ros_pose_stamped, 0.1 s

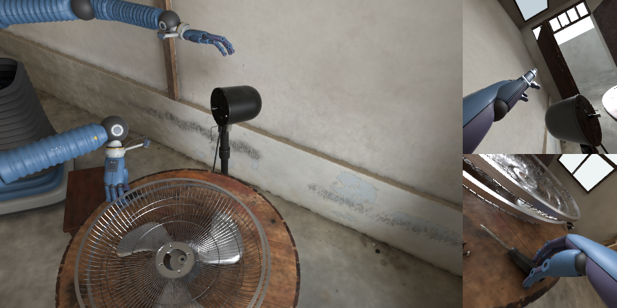R 649 -744 688, 4 -1 -100, -33 -94 0, 33, tips 15 17 144, 23 66 142, 6 64 142, -10 66 137. L 1034 -393 940, 25 -64 -72, -71 39 -59, 0, tips 62 -120 84, 33 -128 136, -18 -139 134, -20 -125 135. Camera 765 -1476 1616, 23 65 -73, 96 -29 5
right_pose: {position: {x: 0.6493, y: -0.7438, z: 0.6883}, orientation: {x: 0.986, y: -0.168, z: 0.018, w: 0.001}}
right_gripper: {position: 0.0332}
right_thumb: {thumb_x: 0.0148, thumb_y: 0.0171, thumb_z: 0.1444}
right_index: {index_x: 0.0227, index_y: 0.0661, index_z: 0.1422}
right_middle: {middle_x: 0.0057, middle_y: 0.0645, middle_z: 0.1424}
right_ring: {ring_x: -0.0103, ring_y: 0.0656, ring_z: 0.1372}
left_pose: {position: {x: 1.0340, y: -0.3933, z: 0.9395}, orientation: {x: 0.410, y: -0.833, z: 0.371, w: 0.031}}
left_gripper: {position: 0.0000}
left_thumb: {thumb_x: 0.0619, thumb_y: -0.1200, thumb_z: 0.0837}
left_index: {index_x: 0.0327, index_y: -0.1276, index_z: 0.1364}
left_middle: {middle_x: -0.0180, middle_y: -0.1388, middle_z: 0.1337}
left_ring: {ring_x: -0.0204, ring_y: -0.1246, ring_z: 0.1355}

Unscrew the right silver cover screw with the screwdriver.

right_pose: {position: {x: 0.6492, y: -0.7439, z: 0.6882}, orientation: {x: 0.986, y: -0.168, z: 0.018, w: 0.001}}
right_gripper: {position: 0.0246}
right_thumb: {thumb_x: 0.0148, thumb_y: 0.0221, thumb_z: 0.1444}
right_index: {index_x: 0.0227, index_y: 0.0612, index_z: 0.1422}
right_middle: {middle_x: 0.0057, middle_y: 0.0595, middle_z: 0.1424}
right_ring: {ring_x: -0.0103, ring_y: 0.0611, ring_z: 0.1372}
left_pose: {position: {x: 1.0339, y: -0.3931, z: 0.9393}, orientation: {x: 0.410, y: -0.833, z: 0.371, w: 0.031}}
left_gripper: {position: 0.0003}
left_thumb: {thumb_x: 0.0615, thumb_y: -0.1208, thumb_z: 0.0835}
left_index: {index_x: 0.0331, index_y: -0.1275, index_z: 0.1366}
left_middle: {middle_x: -0.0202, middle_y: -0.1360, middle_z: 0.1346}
left_ring: {ring_x: -0.0185, ring_y: -0.1265, ring_z: 0.1347}
